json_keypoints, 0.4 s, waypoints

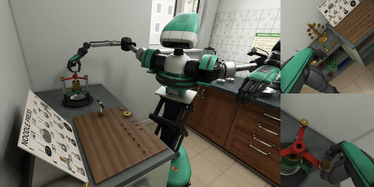R 374 -720 235, 0 0 -100, 87 -50 0, 32, tips 15 23 124, 23 70 125, 6 70 125, -10 40 66, -22 39 60. L 322 412 321, 1 0 -100, -87 50 -1, 96, tips 15 12 123, 21 -106 124, 4 -106 125, -13 -107 122, -28 -104 102. Base. Camera 1003 339 539, -77 -51 -39, -57 82 5
{"right": {"points": [373.1, -720.5, 355.0, 351.1, -707.4, 234.9, 395.9, -733.4, 235.1], "thumb": [14.9, 23.2, 124.3], "index": [23.5, 69.9, 125.2], "middle": [6.4, 70.1, 125.0], "ring": [-10.1, 40.4, 65.6], "little": [-21.6, 39.0, 59.7]}, "left": {"points": [320.8, 412.1, 441.1, 271.4, 440.7, 320.7, 372.0, 383.0, 321.6], "thumb": [15.1, 12.0, 123.1], "index": [21.1, -105.7, 124.2], "middle": [4.0, -106.2, 125.3], "ring": [-12.5, -106.9, 121.5], "little": [-28.1, -104.4, 102.2]}, "base": [0.0, 0.0, 0.000]}

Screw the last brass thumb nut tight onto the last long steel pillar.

{"right": {"points": [373.1, -721.2, 354.9, 352.4, -724.9, 234.8, 395.0, -718.2, 235.0], "thumb": [14.8, 28.2, 124.3], "index": [23.5, 65.7, 125.2], "middle": [6.4, 65.9, 125.0], "ring": [-10.2, 40.5, 65.2], "little": [-21.4, 39.1, 59.8]}, "left": {"points": [321.0, 411.6, 441.3, 271.6, 440.3, 320.9, 372.2, 382.6, 321.7]}, "base": [0.0, -0.1, 0.000]}
